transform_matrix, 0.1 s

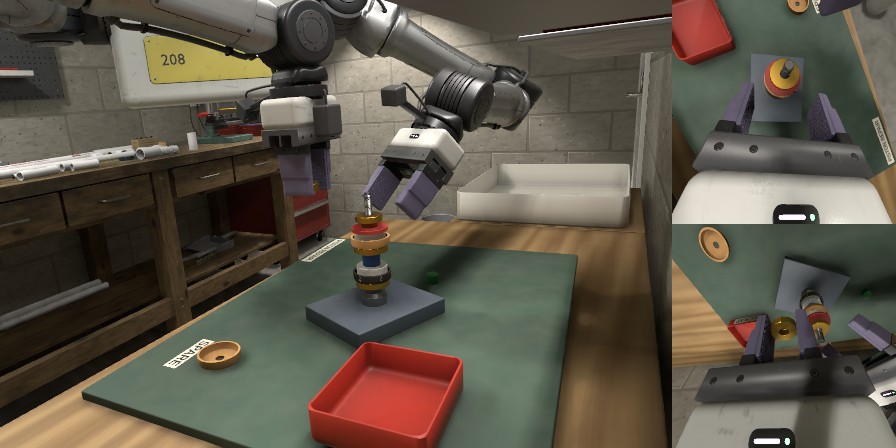R 345 54 209, 0 0 -100, -63 78 0, 29. L 350 168 170, 11 -70 -71, -99 -15 0, 67. Base. Camera 920 -122 306, -91 33 -25, 36 93 -8
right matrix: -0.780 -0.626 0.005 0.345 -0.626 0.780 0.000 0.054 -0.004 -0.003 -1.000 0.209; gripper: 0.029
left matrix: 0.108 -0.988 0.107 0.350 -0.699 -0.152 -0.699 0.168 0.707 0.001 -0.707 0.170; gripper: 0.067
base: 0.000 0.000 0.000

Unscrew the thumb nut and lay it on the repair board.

right matrix: -0.941 -0.338 -0.002 0.338 -0.338 0.941 -0.007 0.027 0.004 -0.006 -1.000 0.166; gripper: 0.023
left matrix: 0.108 -0.988 0.107 0.354 -0.699 -0.152 -0.699 0.162 0.707 0.001 -0.707 0.177
